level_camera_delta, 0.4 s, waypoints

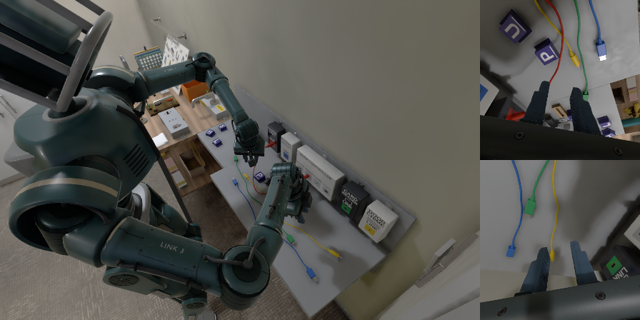R 128 692 420, 29 96 -2, 42 -11 90, 29. L -28 692 685, 0 96 29, -99 -4 15, 29. Base. Camera 821, -8 71 70, 99 11 0

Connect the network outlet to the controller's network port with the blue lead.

R493517439486543493500 L476509462510459498500 B500500500
